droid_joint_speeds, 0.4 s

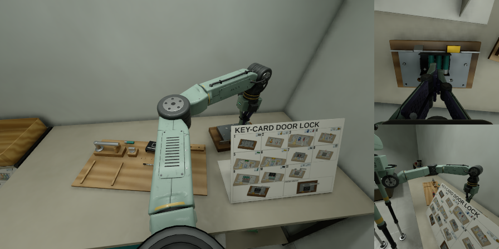R joints -4 98 86 73 -96 -96 105, 744 -330 887, 0 0 -100, -10 99 0, 0. Torso joints 617. Base. Camera 239 -9 1354, 74 -8 -66, -10 -99 0

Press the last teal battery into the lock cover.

[-0.57, 0.02, -0.02, 0.45, -0.07, 0.03, -0.41, 0.78, 0.003, 0.000, 0.000, 0.000]
